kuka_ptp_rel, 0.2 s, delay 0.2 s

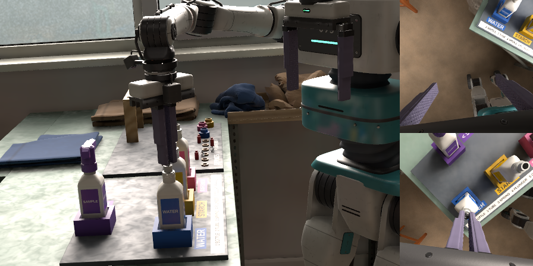R joints 101 0 -102 46 106 -89 -50, 582 -24 197, 0 0 -100, -100 -8 0, 10. L joints 134 46 -105 113 -55 95 -115, 361 187 333, 0 0 -100, 0 -100 0, 128. Torso joints 392. Base. Camera 1236 1092 610, -53 -80 -27, -82 57 -6

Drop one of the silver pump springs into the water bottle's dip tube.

R: GRIP(22.1)
